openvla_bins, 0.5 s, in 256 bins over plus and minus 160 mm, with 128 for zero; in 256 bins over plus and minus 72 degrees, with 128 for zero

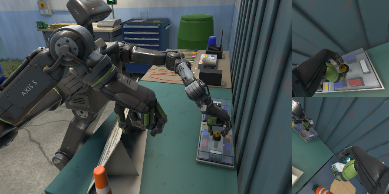R -13 71 455, 5 88 48, 100 -2 -7, 46, tips 15 16 124, 24 77 126, 6 77 125, -10 40 66, -21 39 59. L 307 153 865, 5 88 47, -100 2 7, 33, tips 15 -23 125, 24 -71 126, 6 -70 125, -10 -41 66, -21 -40 59. Base. Camera 660, -5 -88 -48

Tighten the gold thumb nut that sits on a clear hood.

128 128 128 128 128 128 122 128 128 128 128 128 128 128 128 128 128 128 128 128 128 128 128 129 128 124 60 91 87 128 128 128 128 128 128 128 128 128 128 128 128 128 129 129 128 128 128
